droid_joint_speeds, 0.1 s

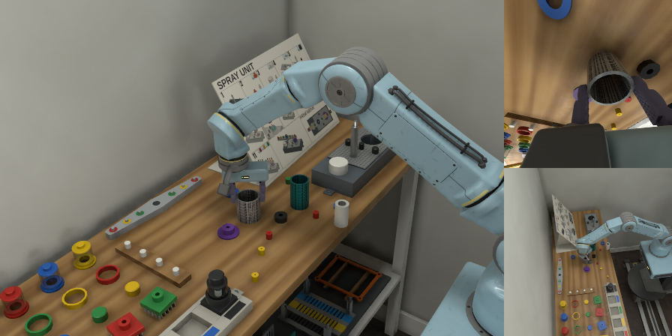R joints -4 52 -2 75 -15 62 37, 685 31 60, 1 -1 -100, -78 -62 0, 56. Torso joints 481. Base. Camera -19 835 807, 53 -66 -53, -79 -61 -4

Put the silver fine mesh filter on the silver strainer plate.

[-0.01, -0.16, -0.02, -0.03, -0.07, 0.24, -0.08, 0.26, 0.001, 0.000, 0.000, 0.00]
